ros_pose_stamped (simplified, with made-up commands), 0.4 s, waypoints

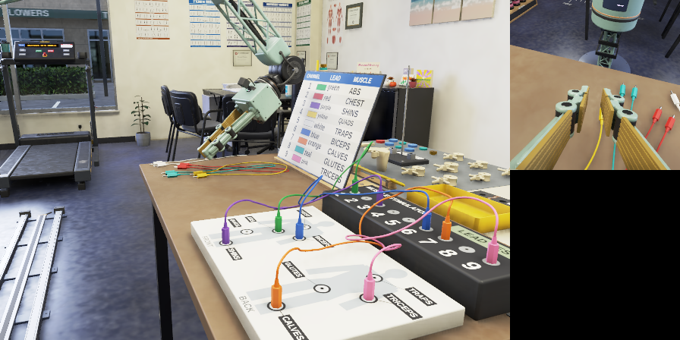R 735 43 868, -76 -13 -63, -16 99 -2, 24. Base. Camera 454 -1122 1117, 33 91 -25, 94 -34 0
pose: {position: {x: 0.7355, y: 0.0427, z: 0.8681}, orientation: {x: 0.068, y: -0.901, z: 0.042, w: 0.426}}
gripper: {position: 0.0236}
base: {forward: 0.0000, left: 0.0000, turn_left: 0.000}

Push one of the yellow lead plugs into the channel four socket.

pose: {position: {x: 0.7349, y: 0.0663, z: 0.8457}, orientation: {x: 0.063, y: -0.885, z: 0.033, w: 0.461}}
base: {forward: -0.0001, left: -0.0002, turn_left: 0.000}
